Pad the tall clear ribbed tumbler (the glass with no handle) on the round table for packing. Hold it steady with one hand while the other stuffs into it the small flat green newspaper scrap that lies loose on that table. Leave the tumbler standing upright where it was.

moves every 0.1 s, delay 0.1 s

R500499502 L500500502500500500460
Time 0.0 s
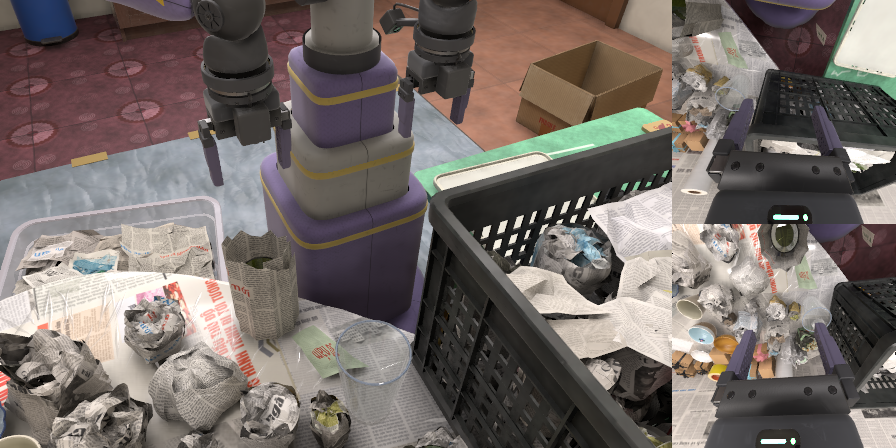C543 R478594372500600500591500541068e430535400 L532597400500600500591500541068e570552444

R502501502500498500500 L500500501499501500460
R505502502500494500500 L499500499498502500460
R508504502500489500500 L498499496497503500473
R511505501500484500500 L496499494495505499500
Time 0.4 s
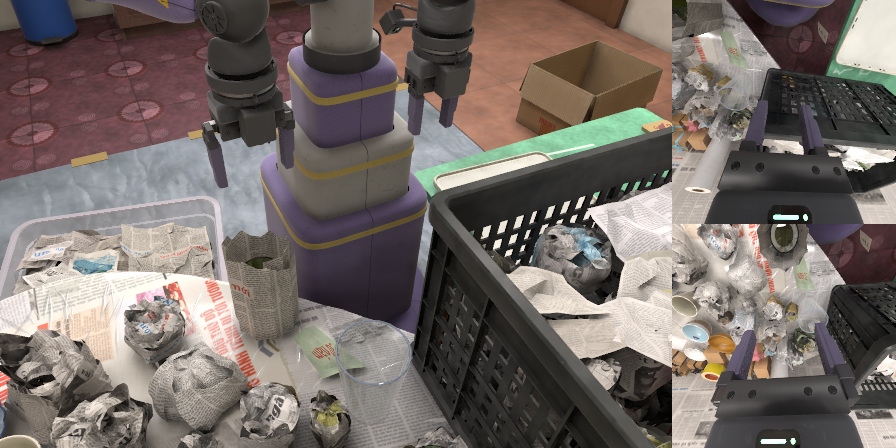C543 R479595372501600500588499547068e431535400 L532597399500600498592501539029e570552444

R513506501500482500500 L494499491493507499500
R512507502499482500500 L492498489492509499500
R512507502499481500500 L490498487490511499500
R513506502500481500500 L490498486489512499500
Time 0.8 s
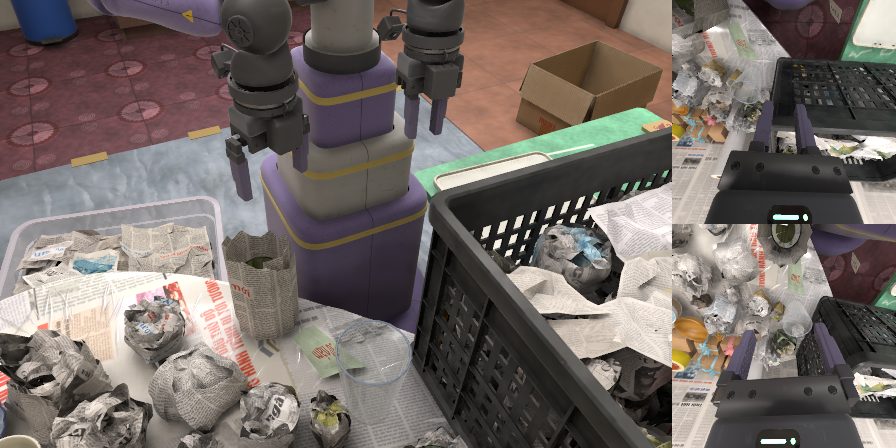C543 R484598372501600500573500569068e435538398 L529596395501599488596503528024e569551442

R513506502500482500500 L491498487489513499500
R513507502500482500500 L492497489488513498500
R513507502500482500500 L494497491488513498500
R513506501500482500500 L495497493488513499500
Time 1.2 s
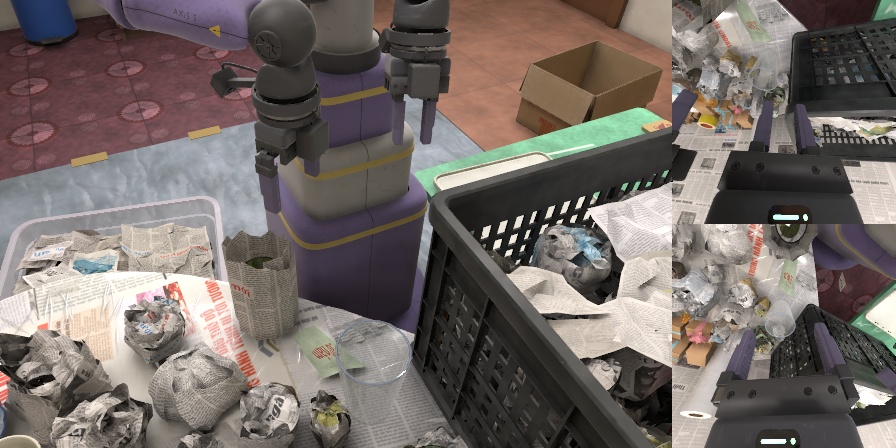C543 R490601372500600500550500586068e440541396 L524595388499596471600503508024e568551440

R512506501499482500500 L496497495489512499500
R512507502499482500500 L497497497490511499500
R509508502500482500500 L498497498491510499500
R506508502500482500500 L499498499493508499500
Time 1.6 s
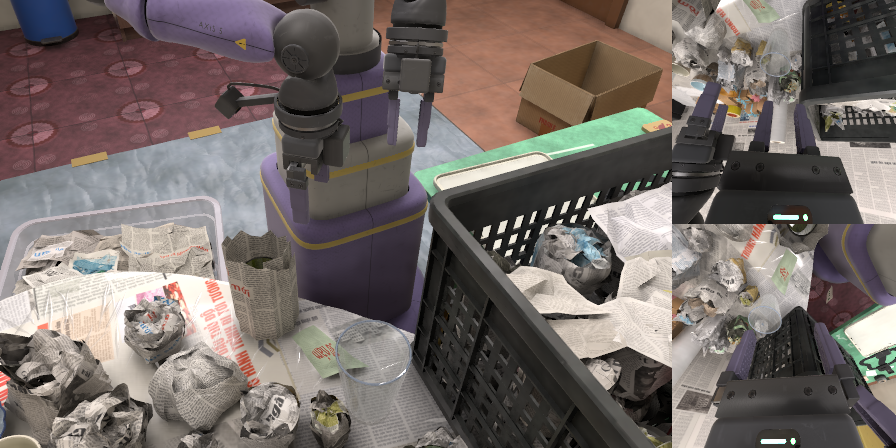C543 R495604372500600500525500597068e444543394 L523594386494590457599502490024e571550441

R503509502500482500500 L500498500495506500500
R503510502500481500500 L499499500496504500500
R503510502500481500500 L500500501
R502510501500482500500
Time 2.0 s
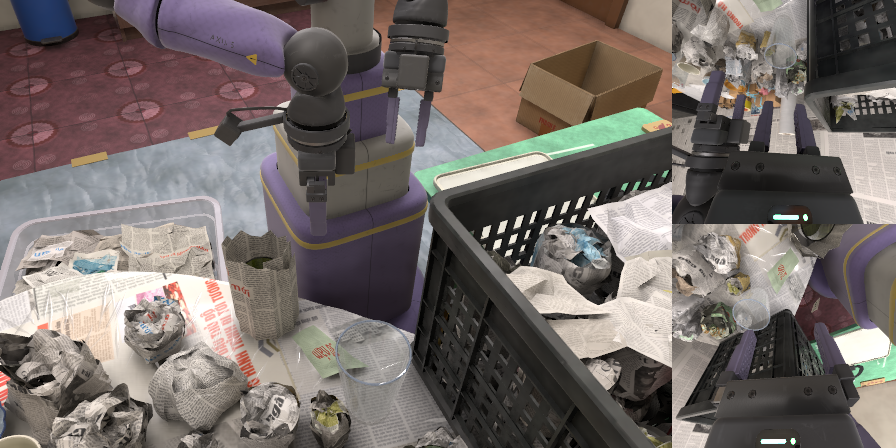C543 R497609372500600500496500600068e447543392 L522594385491587451598500482024e573550442

R502510501499482500500
R502510502499482500500
R502509502500482500500
R503509501500482500500
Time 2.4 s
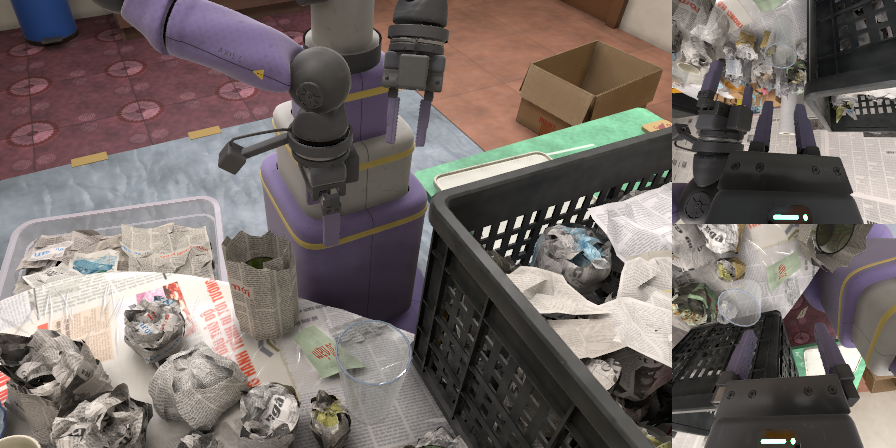C543 R497613372500600500469500595068e449544391 L522594385491587451598500482024e573550442

R503510501500482500500
R502510502500482500500
R502508502500484500500
R502506502500488500500
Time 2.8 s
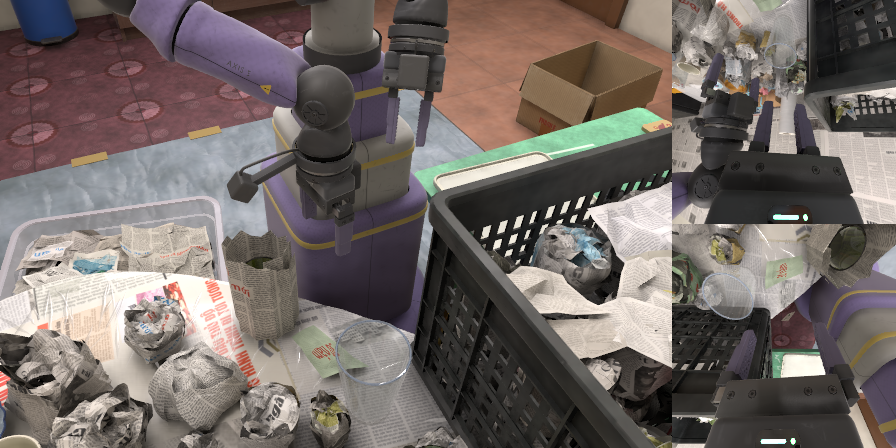C543 R498618372500600500444500583068e452544390 L522594385491587451598500482024e573550442

R501503502500493500500
hold
hold
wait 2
R500499502 L501500502
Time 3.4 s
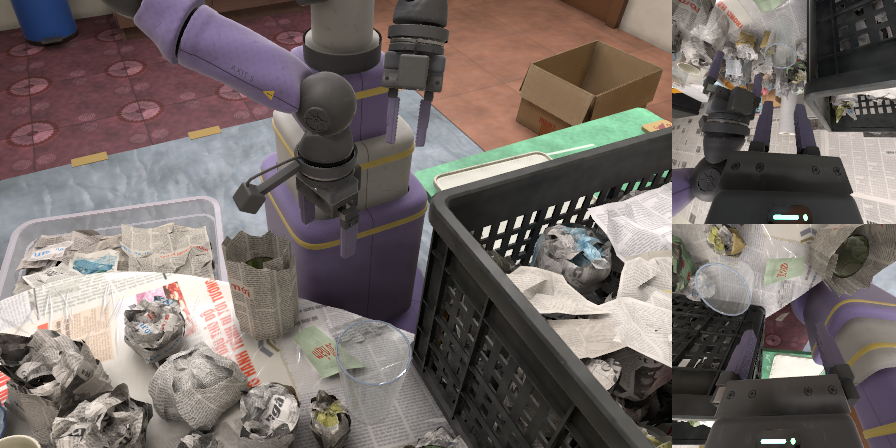C543 R499619372500600500437500577068e453545390 L522594385491587451598500482024e573550442

R500499503 L501500503
hold
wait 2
R500501502 L500501501
R500505502e502506498 L500505501e495508498
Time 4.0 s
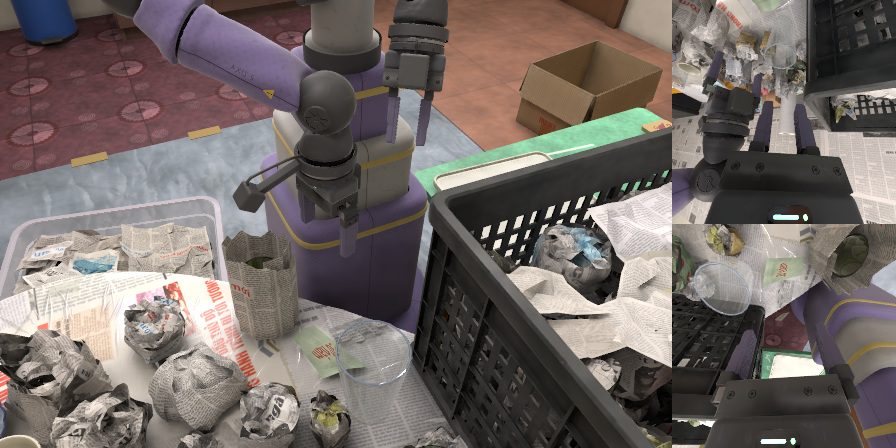C543 R499619372500600500437500578068e453545390 L522594385491587451598500482024e573550442

R500511502e502512498 L501511502e493517502
R500516502e502518498 L501516502e492523503
R500520501e502521499 L500521502e492525502
R500524501e504523499 L500525502e491526502
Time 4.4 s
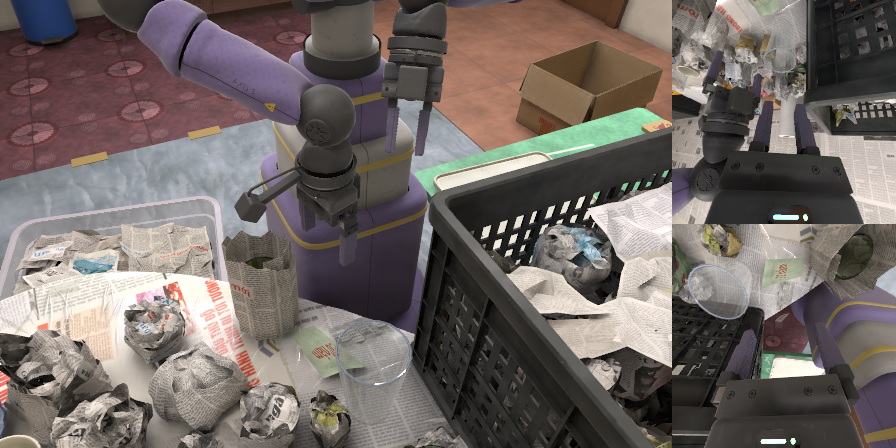C543 R499624372500600501437500578068e453549390 L522598386491587451598500482024e571556445

R500525502e504523499 L500525501e491526502
R500522502e503522498 L500522501e493525500
R500519502e502521497 L500520502e494524499
R500519502e502521497 L501520502e495523499
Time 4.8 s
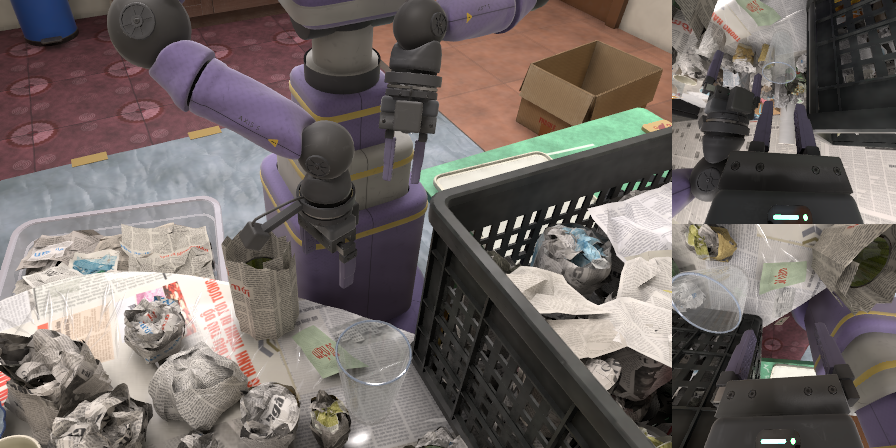C543 R499635372500600501437500577068e453560390 L522609386491587451598500482024e569567448

R500520501e502521497 L501521502e495523498
R500519501e502521497 L500520501500500500500e495523497
R500519501e502521497 L500520501e494523498
R500519502e502521497 L500519501e495523498
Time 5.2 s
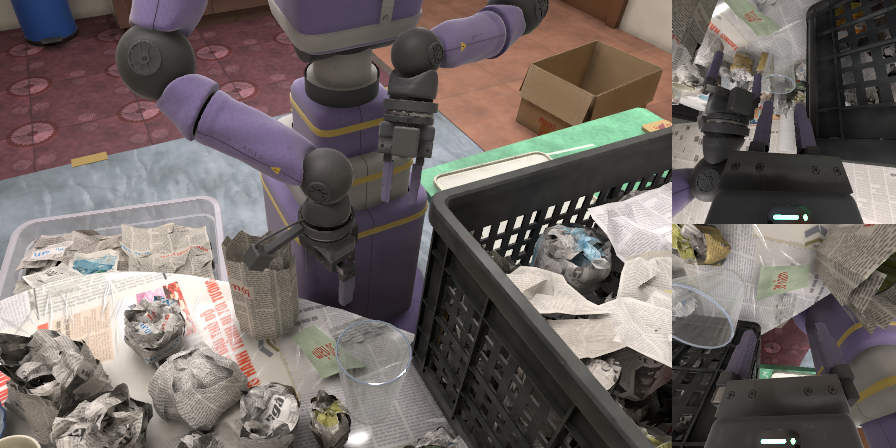C543 R499644372500600501437500578068e453569390 L522618386491587451598500482024e568577449

R500519502e502521497 L501519501e495523498
R500520501e502521497 L501520501e495523498
R500520501e502521497 L500520502e494523498
R500519501e501521497 L500519501e494523498
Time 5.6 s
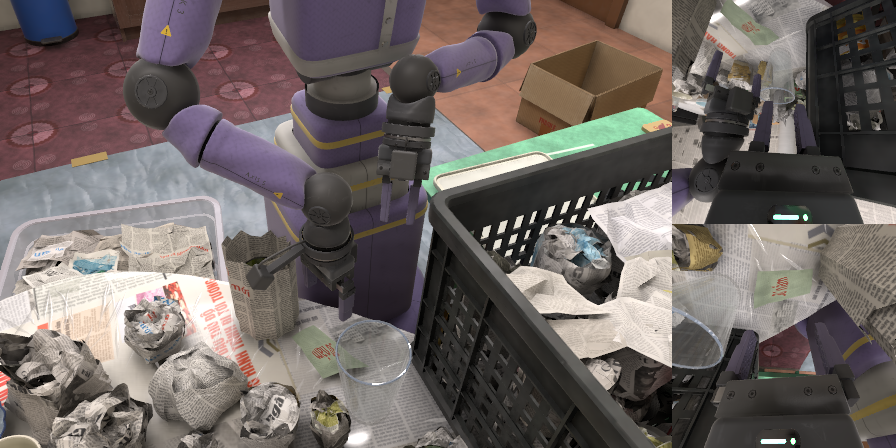C543 R499653372500600501437500577068e452578389 L522627386491587451598500482024e566587450

R501519502e502521497 L500520501e494523498
R501519502e502521497 L500520501e494523499
R500519501e501521497 L501520501e494523499
R500520501e501521497 L501520501e493523499
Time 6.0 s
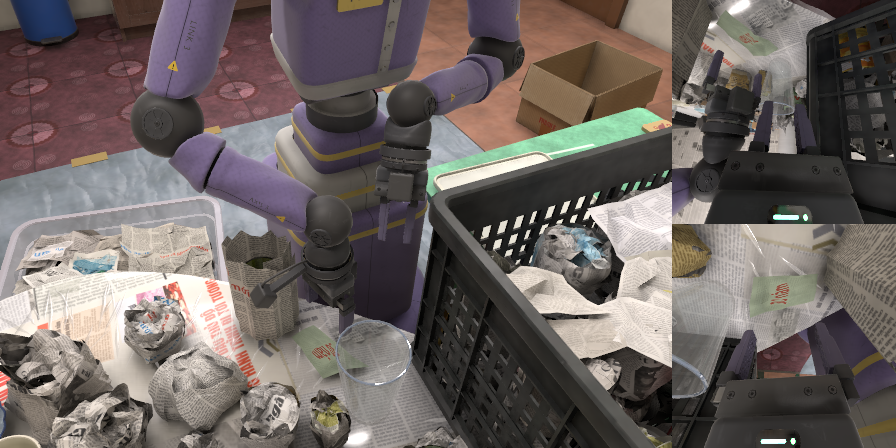C543 R499662373500600500437500578068e452587389 L522636386491587451598500482024e564597452

R500518501e501521497 L500518501e492523500
R500513500e499519496 L500514501e492523499
R500508500e499514496 L501508501e492517499
L501503501e493508499
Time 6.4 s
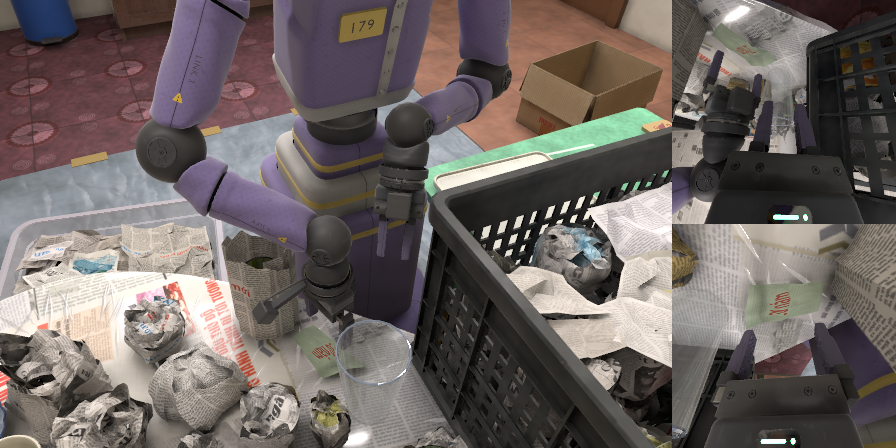C543 R499669372500600501437500578068e451596388 L522644386491587451598500482024e562607454

L500501501499500500500
hold
hold
hold
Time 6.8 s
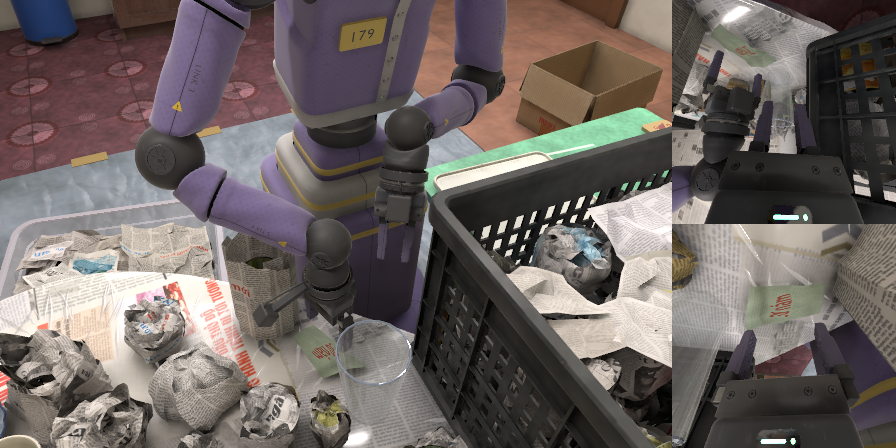C543 R499670372500600500437500578068e451597388 L522644386491586450598500482024e561609455

R500504501499500500494
R500509500
R500515499500499501500
R499520499
